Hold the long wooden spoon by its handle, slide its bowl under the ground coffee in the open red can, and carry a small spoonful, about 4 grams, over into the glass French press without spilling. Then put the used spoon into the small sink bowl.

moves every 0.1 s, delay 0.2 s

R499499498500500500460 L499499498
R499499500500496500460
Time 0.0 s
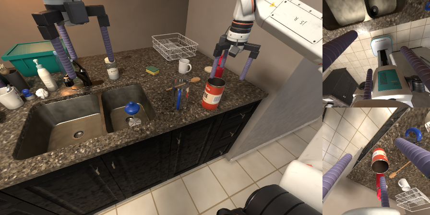C542 R566577379500600500407500462116e622549307 L447547340500600500593500538116e419497247

R498500504500491500460
R496503511500481500500
R494506518500469500460
R492507522500462500468
R491507523501460501500
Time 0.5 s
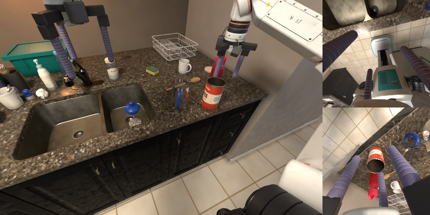C542 R564578383500600499419499442070e620548308 L447547340500600500593500538116e418497247

R492507522501460501500
R493506522500460501500
R492506522500461500500e479486512
R492507521501462500500e478484510
R492507521501462501500
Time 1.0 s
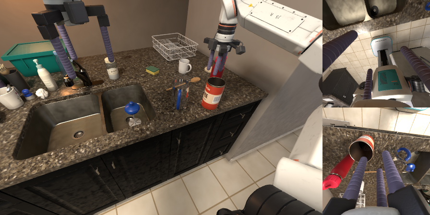C542 R560583398500600498490498401045e609540316 L447547340500600500593500538116e418497246

R493506520501463501500
R493507520501463500500
R492508521500463500500
R491508520500463500500
R491508519501463500500
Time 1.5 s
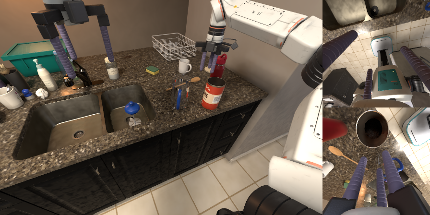C542 R556588410500600497559498419045e597537323 L447547340500600500593500538116e419497246

R491508519501462500500
R490509519501462500500
R489510518501463499500
R488511517501463499500
R487512516501462500500
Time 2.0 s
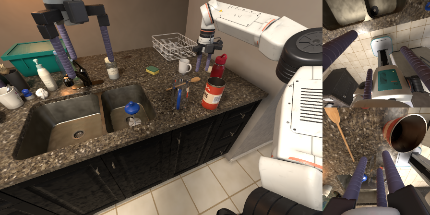C542 R551594422502600498598497479045e585538331 L447547340500600500593500538116e419497246

R487513515501460500500
R485514514501460500500
R483516512501459500500
R482517510501458500500
R482518508501458500500
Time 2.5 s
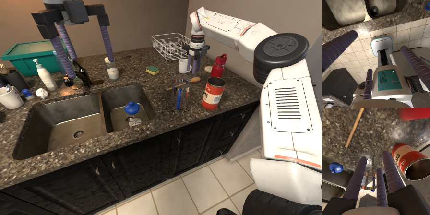C542 R543602431503600500585497553045e574543337 L447547340500600500593500538116e419497246

R481518507501458500500
R482518507501458500500
R482519506501458500500
R482519506501459501500
R482518506501460501500
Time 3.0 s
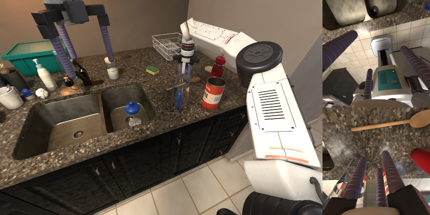C542 R533613436502600503519497598045e567550341 L447547340500600500593500538116e419497246

R482518505501461501500
R482519504501464500500
R479524505501475500500
R475528507501487500500
R478525505
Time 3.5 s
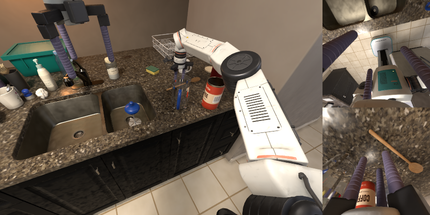C542 R523625440498600504453496588045e558558345 L447547340500600500593500538116e419497246

R485518503
R492509501
R496504499
hold
R499499497
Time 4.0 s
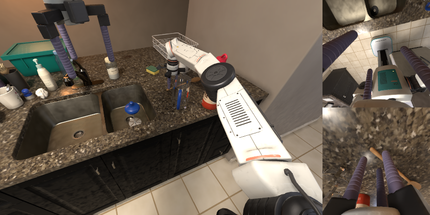C542 R516635443498600504450496586045e548566346 L448547340500600500593500538116e419497246

hold
hold
hold
R500500497
R500506497
R500512498500500501492
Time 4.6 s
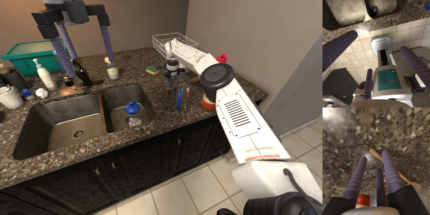C542 R515635443498600504450496587045e548567347 L447547340500600500593500538116e419497246

R500512498
R500508498501501500486
R499505498
R499503498
hold
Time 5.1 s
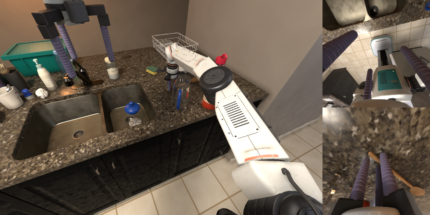C542 R515641444498600504451495587031e547570347 L447547340500600500593500538116e419497246

hold
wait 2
R500499497
R500500497
R500501497
R500503497
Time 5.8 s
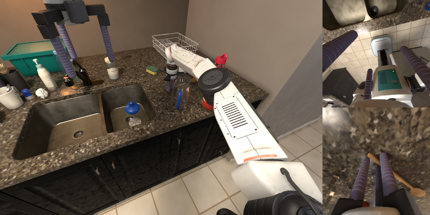C542 R515642444498600505451495587031e546571347 L447547340500600500593500538116e419497246

hold
hold
R500502497500500500484
hold
hold
hold
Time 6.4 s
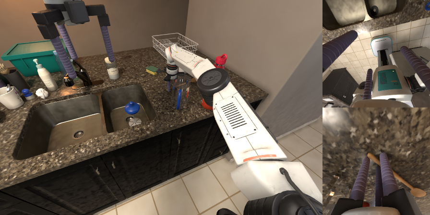C542 R515642445497600504451495587030e546571347 L447547340500600500593500538116e419497246

hold
hold
hold
R500503498
hold
hold
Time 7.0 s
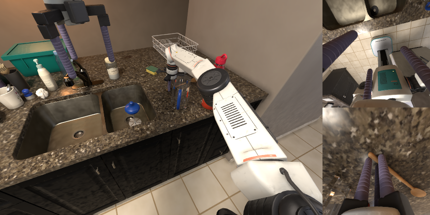C542 R515642445497600504451495587020e546571348 L447547340500600500593500538116e419497247

R500496498
R500490498
R499478496500501500500
R497467493500503501500
R491462489499508502500
R487461487498512504500
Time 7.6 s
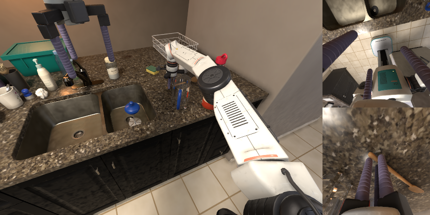C542 R514634444497600504453495588014e547566346 L447547340500600500593500538116e419497246

R488469489498511504500
R496485494
hold
R500500497
hold
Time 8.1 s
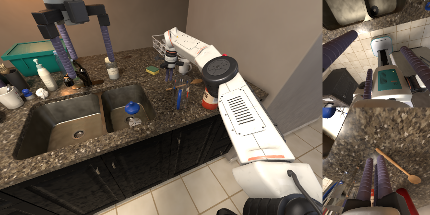C542 R510622441493600503466495594014e547561346 L447547340500600500593500538116e419497246

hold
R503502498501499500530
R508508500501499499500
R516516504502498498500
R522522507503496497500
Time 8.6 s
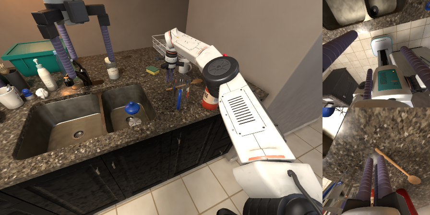C542 R511623442493600503465494593014e548561346 L447547340500600500593500538116e419497246

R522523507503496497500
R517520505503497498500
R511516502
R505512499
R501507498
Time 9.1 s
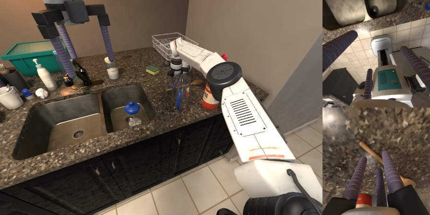C542 R521635446497600507459492591044e553565346 L447547340500600500593500538116e419497246

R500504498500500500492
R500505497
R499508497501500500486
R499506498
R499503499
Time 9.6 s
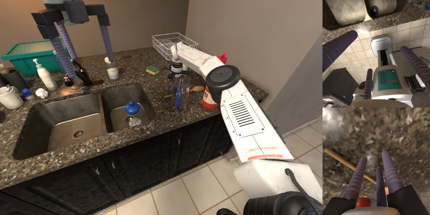C542 R522640446497600507459492591031e554569347 L447547340500600500593500538116e419497246

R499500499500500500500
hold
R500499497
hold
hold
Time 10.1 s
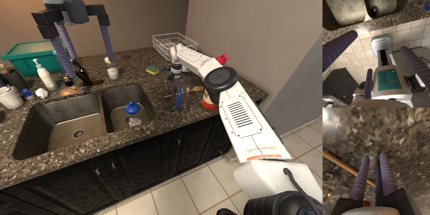C542 R522641447497600507459492591030e552570347 L447547340500600500593500538116e419497246

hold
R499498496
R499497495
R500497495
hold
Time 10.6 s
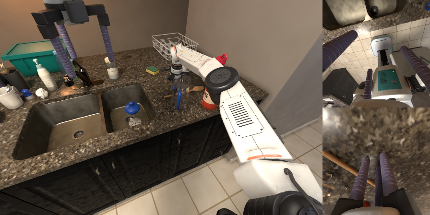C542 R522641446497600507459492591030e553569347 L447547340500600500593500538116e419497246

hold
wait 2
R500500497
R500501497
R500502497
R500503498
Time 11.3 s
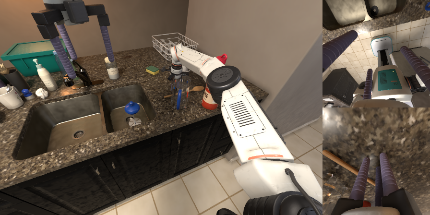C542 R522642446497600507459492591030e554569347 L447547340500600500593500538116e419497246

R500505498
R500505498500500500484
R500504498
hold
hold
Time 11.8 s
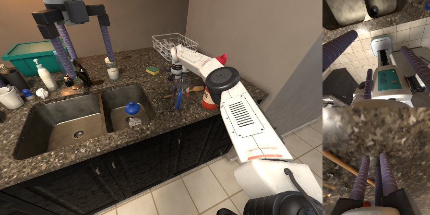C542 R522642447496600508459492591030e553570348 L447547340500600500593500538116e419497247

hold
hold
R499497496500500500527
R498493494
R497484488498501499500
R496478479495502497500
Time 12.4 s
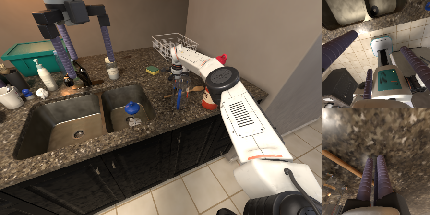C542 R522641445497600507459492591015e555568347 L447547340500600500593500538116e419497246

R494481470492503496500
R493490464490504496500
R493498467490503496500
R496504473491503496500
R498508481494502498500
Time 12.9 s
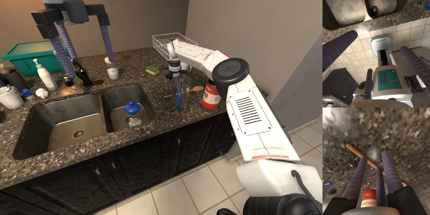C542 R519634434502600496463504593043e557561346 L447547340500600500593500538116e419497246

R499509488
R500506493
R501503495500500500494
R500504496
R500506498500500500491
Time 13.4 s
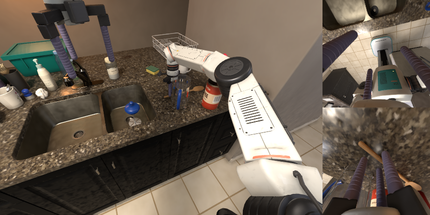C542 R518639426505599487466513593043e559561345 L447547340500600500593500538116e419497246

R499506499
R499504500
R499502499
hold
hold
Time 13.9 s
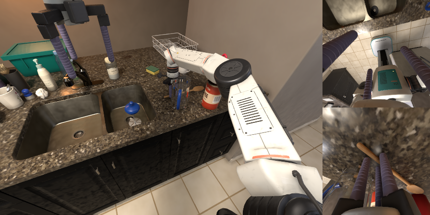C542 R518641426505599487466513593029e558563346 L447547340500600500593500538116e419497246

hold
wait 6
R500501498500500500485
hold
hold
R500501498
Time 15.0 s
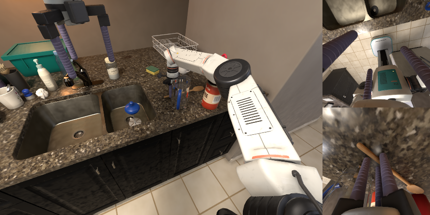C542 R518641426504599488466513593021e558563346 L447547340500600500593500538116e419497247

hold
hold
hold
R496500500
R490499503
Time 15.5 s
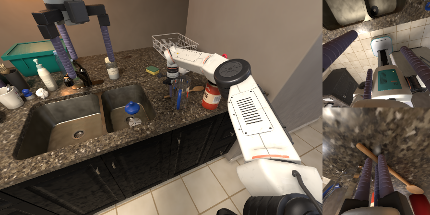C542 R518641426504599487466513593019e558563346 L447547340500600500593500538116e419497246

R481499506502500500500
R472499506503500501500
R466499500503499501500
R463500493504499501500
R463500488504500501500
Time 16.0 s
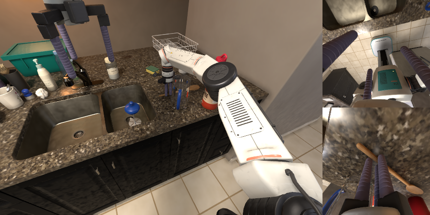C542 R506641429504599490466511593018e547566346 L447547340500600500593500538116e419497246

R464500484503500501500
R465500483503500501500
R465501483503500502500
R464501483
R465501483502499501500
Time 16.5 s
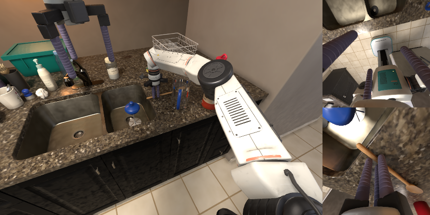C542 R487641422502600496466504594018e544563346 L447547340500600500593500538116e419497246

R467501484503500501500
R471500485502500501500
R479500489501500501500
R488500493501500501515
R494499496
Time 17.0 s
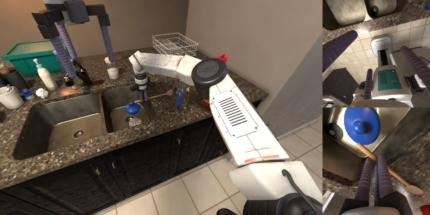C542 R470642415501600500465500594018e538562345 L448547340500600500593500538116e420497246

hold
hold
R501500498
R501507498
R501513498
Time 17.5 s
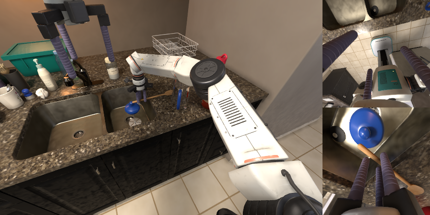C542 R469642414500600500465500594033e538562345 L448547340500600500593500538116e420497246

R500515498
R500514499
R500507499
R500501499
hold
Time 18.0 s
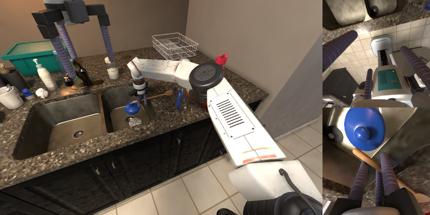C542 R469649414500600500465500594033e538566345 L448547340500600500593500538116e420497246

R500499498500500500467
hold
hold
hold
hold
hold
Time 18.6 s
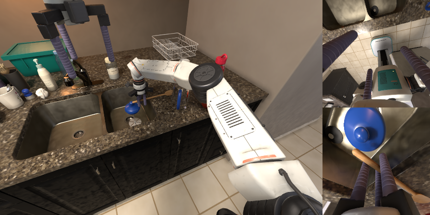C542 R469649414500600500465500594021e538566346 L448547340500600500593500538116e420497246

hold
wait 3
R501499500
hold
hold
hold
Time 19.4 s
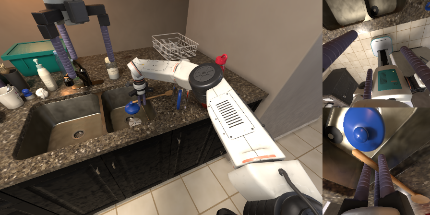C542 R469649414500600500465500594020e537566346 L448547340500600500593500538116e420497246

R500493498
R500486498
R500476499
R500467499
R501459499
R503456500500502501500
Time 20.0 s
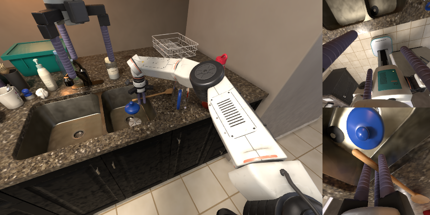C542 R469642414500600500465500594020e538561345 L448547340500600500593500538116e420497246

R508459505499506504500
R514465511499509506500
R518472515499512508500
R520476518499514509500
R520472517499515510500
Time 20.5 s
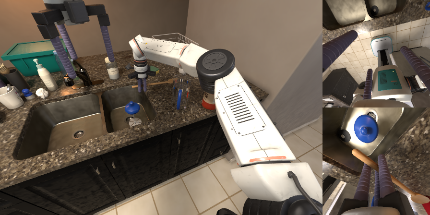C542 R473621418493600500475498597020e544553344 L448547340500600500593500538116e420497246

R519466516500515510500
R520461515501514509500
R521458514501514509500
R524457513501515510500
R526458512502515510500
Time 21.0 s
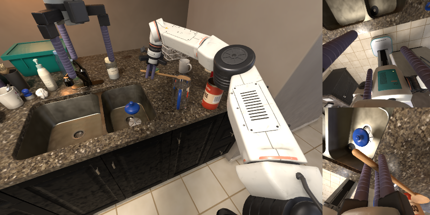C542 R484603428475597504504497600020e556549343 L448547340500600500593500538116e419497246

R528459511502515509500
R531461510503514509500
R534464508504514509500
R536468505504514510500
R538470502504514510500
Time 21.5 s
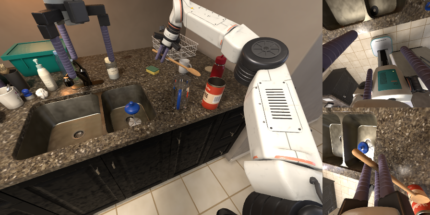C542 R499583435461591516530496595020e569545339 L447547340500600500593500538116e419497246

R541473501505514509500
R540477498505513508500
R536480496504511507500
R526485497503508505500
R515490497502505503500
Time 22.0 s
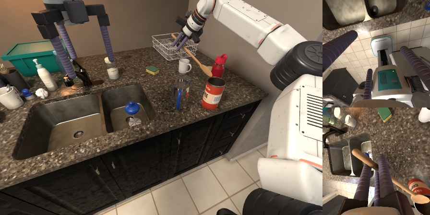C542 R523567437452579538558496582020e598546328 L447547340500600500593500538116e419497246

R506495498
hold
hold
hold
R503497496502501502500
